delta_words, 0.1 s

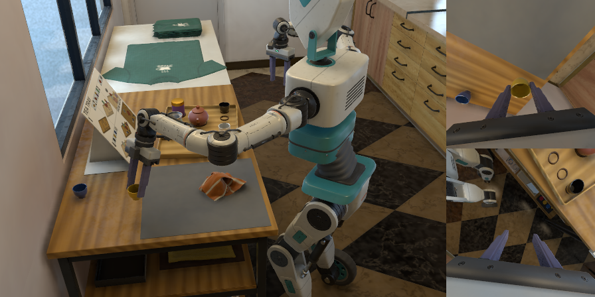R 234 883 1982, 0 100 0, -71 0 70, 67. L -328 939 1237, -25 93 -25, 71 0 -71, 51. Base. Camera 1872, -2 53 85, 100 3 0

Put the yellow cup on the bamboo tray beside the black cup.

L right 22 away 51 cw 8 close 4 B500500500
